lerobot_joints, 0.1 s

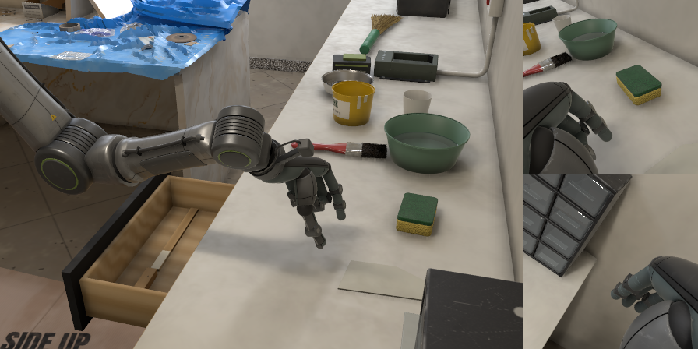R joints 29 49 99 44 -87 15, 688 -496 1124, 0 0 -100, 100 0 0, 114, tips 18 -13 147, 25 124 148, 5 125 149, -15 125 145, -33 123 122. L joints 27 11 86 -21 -85 89, 756 375 950, 41 -10 -90, -21 -98 1, 48, tips 18 -11 148, 18 -100 150, 8 -52 88, -12 -48 79, -25 -47 71. Torso joints 888. Camera 879 -454 1526, -24 83 -50, 96 27 -1
{"right_j1.pos": 29.0, "right_j2.pos": 48.7, "right_j3.pos": 99.5, "right_j4.pos": 44.4, "right_j5.pos": -87.4, "right_j6.pos": 14.8, "right_grip.pos": 100, "right_thumb_x.pos": 17.7, "right_thumb_y.pos": -12.6, "right_thumb_z.pos": 147.0, "right_index_x.pos": 25.1, "right_index_y.pos": 124.1, "right_index_z.pos": 148.4, "right_middle_x.pos": 4.7, "right_middle_y.pos": 124.6, "right_middle_z.pos": 149.1, "right_ring_x.pos": -14.9, "right_ring_y.pos": 125.1, "right_ring_z.pos": 144.7, "right_little_x.pos": -33.4, "right_little_y.pos": 122.9, "right_little_z.pos": 122.4, "left_j1.pos": 27.3, "left_j2.pos": 11.3, "left_j3.pos": 86.1, "left_j4.pos": -21.4, "left_j5.pos": -84.8, "left_j6.pos": 88.8, "left_grip.pos": 42, "left_thumb_x.pos": 17.7, "left_thumb_y.pos": -10.7, "left_thumb_z.pos": 147.8, "left_index_x.pos": 18.3, "left_index_y.pos": -100.4, "left_index_z.pos": 149.6, "left_middle_x.pos": 7.7, "left_middle_y.pos": -52.1, "left_middle_z.pos": 88.1, "left_ring_x.pos": -11.8, "left_ring_y.pos": -48.0, "left_ring_z.pos": 78.5, "left_little_x.pos": -25.2, "left_little_y.pos": -46.5, "left_little_z.pos": 70.6, "t1.pos": 887.8}

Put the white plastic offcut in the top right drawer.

{"right_j1.pos": 29.0, "right_j2.pos": 48.7, "right_j3.pos": 99.5, "right_j4.pos": 44.5, "right_j5.pos": -87.5, "right_j6.pos": 14.9, "right_grip.pos": 100, "right_thumb_x.pos": 17.7, "right_thumb_y.pos": -12.6, "right_thumb_z.pos": 147.0, "right_index_x.pos": 25.1, "right_index_y.pos": 124.1, "right_index_z.pos": 148.4, "right_middle_x.pos": 4.7, "right_middle_y.pos": 124.6, "right_middle_z.pos": 149.1, "right_ring_x.pos": -14.9, "right_ring_y.pos": 125.1, "right_ring_z.pos": 144.7, "right_little_x.pos": -33.4, "right_little_y.pos": 122.9, "right_little_z.pos": 122.4, "left_j1.pos": 36.8, "left_j2.pos": 8.1, "left_j3.pos": 69.1, "left_j4.pos": -28.4, "left_j5.pos": -82.2, "left_j6.pos": 101.3, "left_grip.pos": 42, "left_thumb_x.pos": 18.4, "left_thumb_y.pos": -10.3, "left_thumb_z.pos": 147.8, "left_index_x.pos": 18.3, "left_index_y.pos": -100.4, "left_index_z.pos": 149.6, "left_middle_x.pos": 7.7, "left_middle_y.pos": -52.1, "left_middle_z.pos": 88.2, "left_ring_x.pos": -11.9, "left_ring_y.pos": -48.1, "left_ring_z.pos": 78.1, "left_little_x.pos": -25.3, "left_little_y.pos": -47.0, "left_little_z.pos": 70.4, "t1.pos": 887.8}
